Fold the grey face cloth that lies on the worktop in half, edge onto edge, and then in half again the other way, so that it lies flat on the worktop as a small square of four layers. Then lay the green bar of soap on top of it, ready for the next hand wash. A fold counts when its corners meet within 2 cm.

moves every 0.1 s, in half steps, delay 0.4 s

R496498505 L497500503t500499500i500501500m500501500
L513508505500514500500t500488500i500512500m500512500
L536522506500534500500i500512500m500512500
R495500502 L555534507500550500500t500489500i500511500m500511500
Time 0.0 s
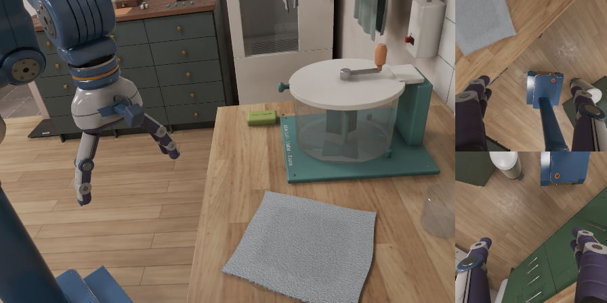C534 R336581270501600499574500568126t500425646i512574647m488574647e281493332 L454581367500600500425500433126t500575645i512426647m488426647e402486426

L562538508500554500500t500493499i500511499m500511499
L561538509500554500500t500494500i500511500m500511500
L556536510500552500500t500494500i500511500m500511500
L556534510500552500500t500494500i500512500m500512500
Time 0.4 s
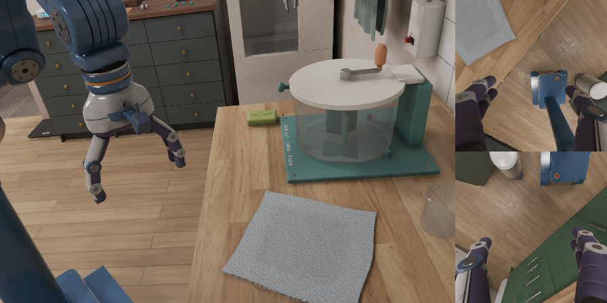C534 R336580271501600500574500568126t500425646i512574647m488574647e282493332 L459584367499600500416499446110t500564646i512437647m488437647e406488426

L556534510500554500500t500493500i500512500m500512500
L556536510500552500500t500492500i500512500m500512500
L556538510498552499500t500491500i500512500m500512500
L556534510499552497500t500491500i500511500m500511500
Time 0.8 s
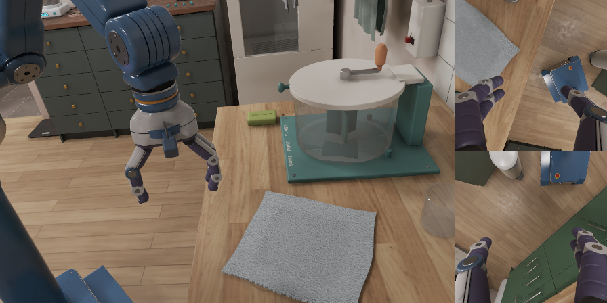C534 R336581270500600500574500568126t500425646i512574647m488574647e282493332 L472593368498600500401498484091t500557646i512449647m488449647e418495425

L554532511501552498500t500491500i500505500m500505500
L535522510501536498500t500491500i500504500m500504500
L512510507t500489500
Lt500497499i500505499m500505499
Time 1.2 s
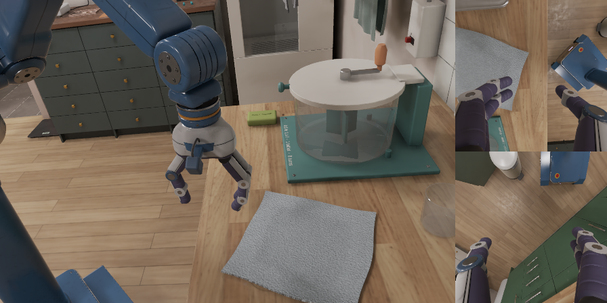C534 R336581270500600500574500568126t500425646i512574647m488574647e282493332 L485601369498600500403498523067t500548646i512463647m488463647e428505423

Lt500488498i500511498m500511498
L496496505500500500500t500496499i500503499m500503499
Lt500487498i500507499m500507499
L498506506t500502501i500494501m500494501
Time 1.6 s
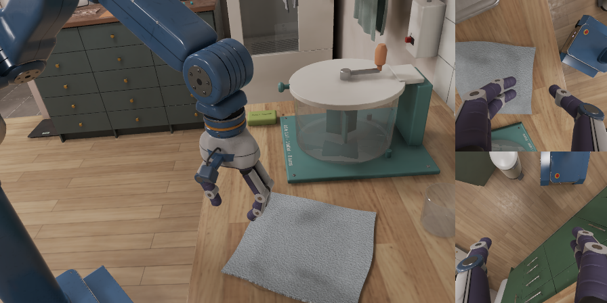C534 R336581270500600500574500568126t500425646i512574647m488574647e282493332 L492605370498600501410498543051t500536646i512468647m488468647e433512422

L500534511501498503500t500503501
L501562513504498506500
L503574514503498508500
L501572513501498507500
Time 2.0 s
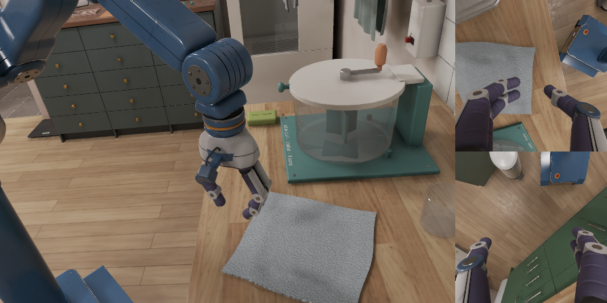C534 R336581270500600500574500568126t500425646i512574647m488574647e282493332 L492605370498600501410498544035t500527644i512475645m488475645e433512421

L500558511501498503500
L496540509
L495526507
L495520507
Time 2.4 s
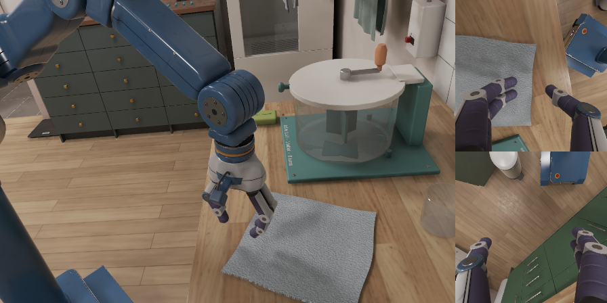C534 R336581270500600500574500568126t500425646i512574647m488574647e282493332 L493618371493600503410493543046t500532645i512469646m488469646e437520419

hold
L494514509i500499501
hold
Li500497502m500497502
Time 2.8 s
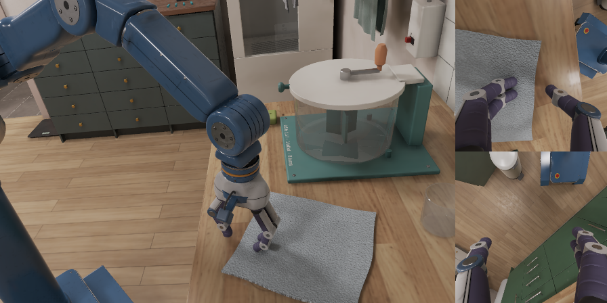C534 R336580271500600500574500568126t500425646i512574647m488574647e282493332 L493626372493600503410493542045t500532645i512470646m488470646e439526417

L489512511503498503500m500495502
L481506510501494498500i500495502
L470502510499490493500i500495502m500494502
L461502510499486493500i500496501
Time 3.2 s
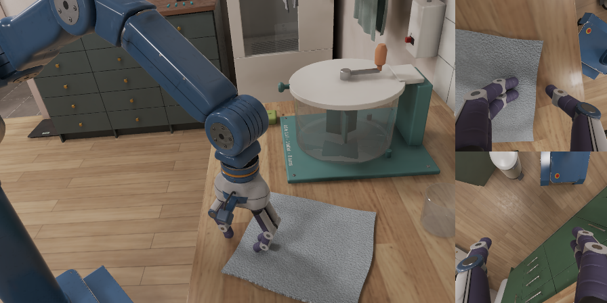C534 R336581271500600500574500568126t500425646i512574647m488574647e282493332 L494626372495600502409494542043t500532645i512472645m488472645e439526417

L459502510501482498500
L456502508501480503500m500501500
L454502507501478503500i500502500m500503500
L455502505501478503500m500504500
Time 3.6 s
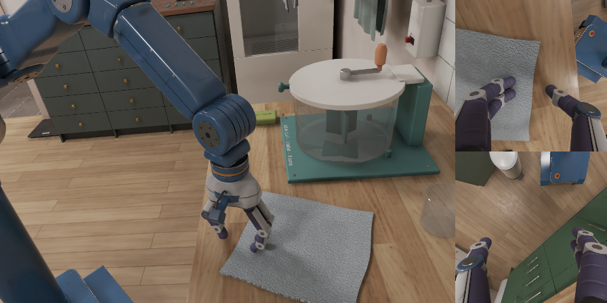C534 R336581270500600500574500567126t500425646i512574647m488574647e282493332 L490626372499600500407499538049t500532645i512467647m488466647e437522418

L455502505501478503500i500503500m500504500
L459502505502480501500i500504500m500505500
L465502505502482501500m500505499
L470502505501484503500i500503499m500505499
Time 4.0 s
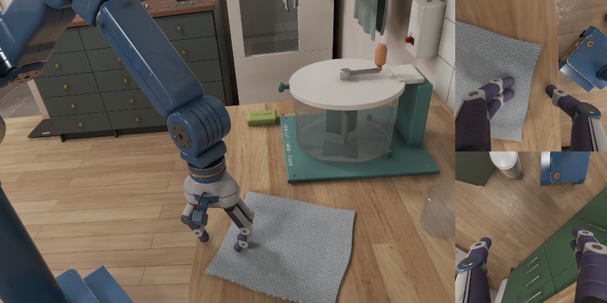C534 R336581270500600500574500567126t500425646i512574647m488574647e282493332 L481626372499600500403499524050t500532645i512465647m488465647e434515419

L476502505501488503500i500503499m500504499
L486502507501492503500
Lm500503500
hold
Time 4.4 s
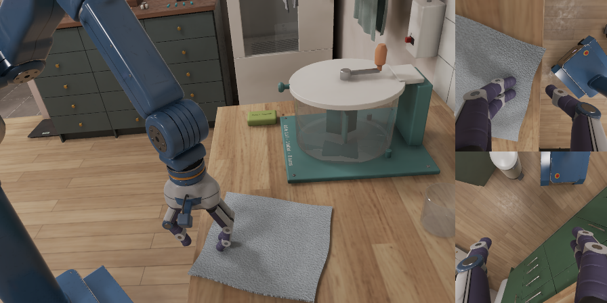C534 R336581270500600500574500567126t500425646i512574647m488574647e282493332 L474626372500600500401500510047t500532645i512468647m488468647e430511418

hold
L498502506500500506500i500500501
L497504503500498511500
L498504499501494509500i500499500m500501500
L496504494502488505500i500499500
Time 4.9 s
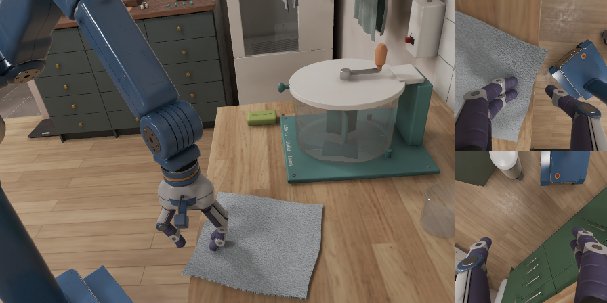C534 R336581270500600500574500568126t500425646i512574647m488574647e282493332 L472626372499600500400499506045t500532645i512470646m488470646e429510418

L496506488501484503500i500498500
L496504483501480503500i500497501m500500501
L494504483499478502500m500499501
L496506483499478502500i500496501
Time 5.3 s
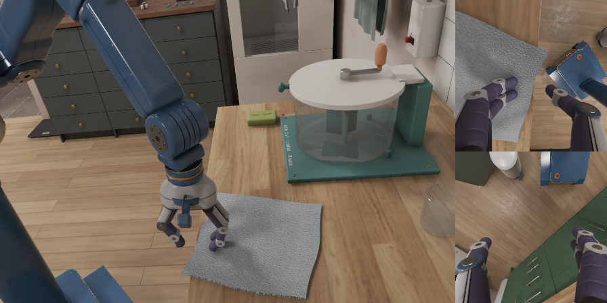C534 R336580271500600500574500568126t500425646i512574647m488574647e282493332 L472626372495600500400495504044t500532645i512471646m488470646e430512418

L497506486499482502500i500496501m500499501
L496504488499486502500m500498501
L496506494499492502500
L498506499i500496501m500498501
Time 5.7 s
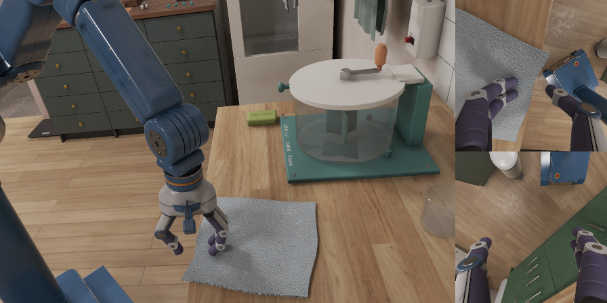C534 R336581270500600500574500567126t500425646i512574647m488574647e282493332 L471626368494600499401494490044t500532645i512471646m488471646e429513415

L499506502501498503500
Lm500498501
Li500496502
L499504504
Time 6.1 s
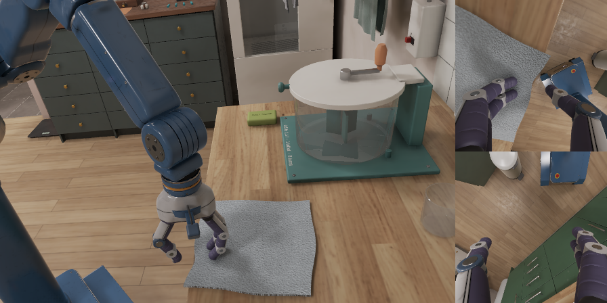C534 R336581271500600500574500567126t500425646i512574647m488574647e282493332 L471626365494600498402494480045t500532645i512470646m488470646e429514413

L499500504
L499494504m500498501
L500486504
L500480504500502500500
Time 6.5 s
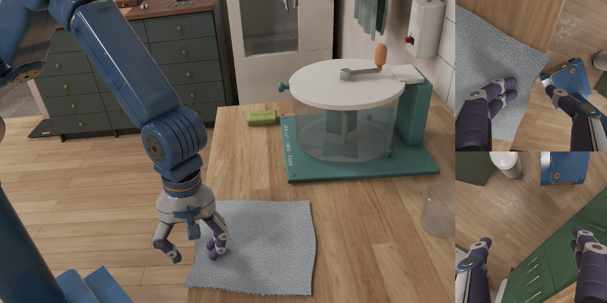C534 R336580271500600500574500568126t500425646i512574647m488574647e282493332 L471626365494600499402494480046t500532645i512469646m488470646e429514413

L498480506499512497500i500500499m500500499
L494482509500524496500i500502499m500501499
L496482509500528496500i500503499
L498484510501530496500
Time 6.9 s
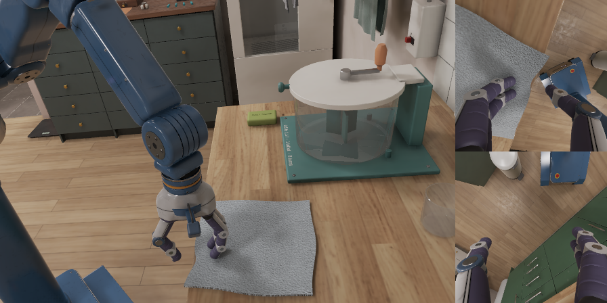C534 R336581270500600500574500567126t500425646i512574647m488574647e282493332 L471624365494600499402493480048t500532645i512466648m488468647e428513413

L498486510501530496500
L496488509500528496500
L497492507499516497500
L498496506501506498500
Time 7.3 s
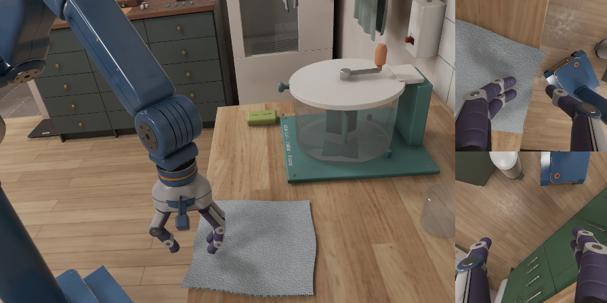C534 R336581270500600500574500567126t500425646i512574647m488574647e282493332 L471621366496600499400496496047t500532645i512468647m488469647e427510415

hold
L499498504
hold
hold
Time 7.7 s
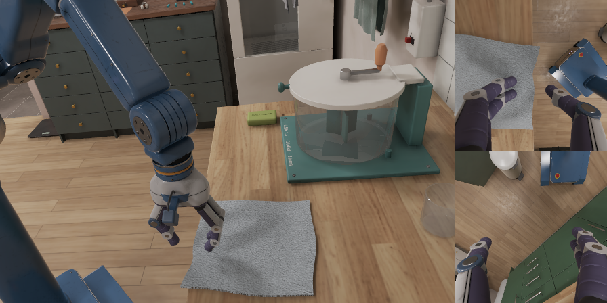C534 R336581270500600500574500567126t500425646i512574647m488574647e282493332 L471619367498600500401498513046t500532645i512469647m488469647e426508416

L498496506
L497496507
hold
hold
hold
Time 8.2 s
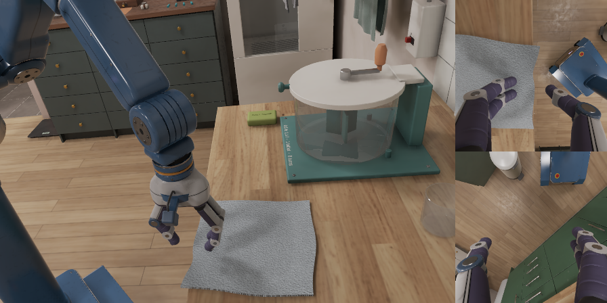C534 R336581270500600500574500567126t500425646i512574647m488574647e282493332 L471619367499600500401499513046t500532645i512469647m488469647e425508415

L499516504
L499534504500500500500
L499536504500502500500
L499526504
L491518505498500488500
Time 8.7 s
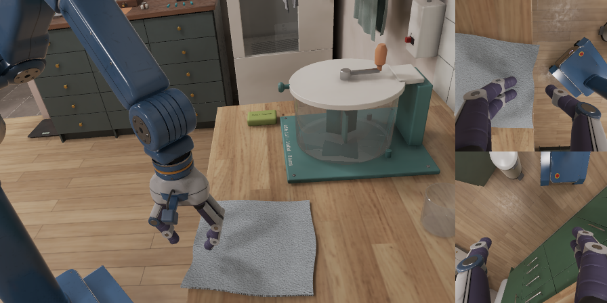C534 R336581270500600500574500567126t500425646i512574647m488574647e282493332 L471619367499600500401499513046t500532645i512469647m488469647e425507416

L484510507497500475500
L479508509497500471500
L480508507496500473500i500501500
L487508506497500475500t500496499i500504499m500503499
